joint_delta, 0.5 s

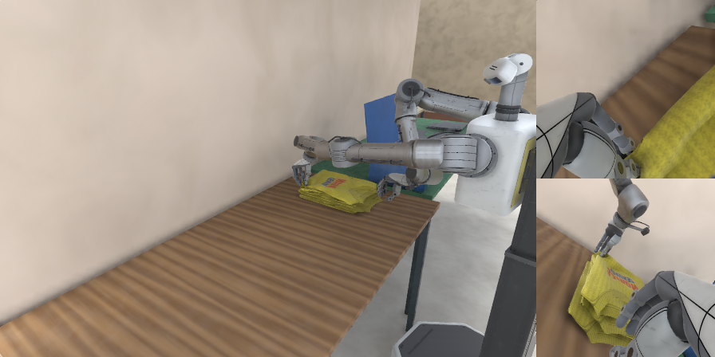R joints 115 2 -116 124 -129 94 -18, 441 13 102, 37 -4 -93, 92 -8 37, 22, tips 15 32 134, 25 69 135, 7 70 135, -12 70 132. L joints 77 24 -67 33 -115 57 -146, 845 107 74, -12 -1 -99, -99 -9 12, 3, tips 16 -37 135, 25 -54 136, 6 -57 136, -11 -51 132. Torso joints 717. Base. Camera -309 1283 741, 72 -59 -36, -64 -77 -2

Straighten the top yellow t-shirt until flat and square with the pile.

R500500500500500500500499t500500500i500500500m500501500r500499500 L497486503473502488485497t505460481i494522490m499513493r500500500 B500500500
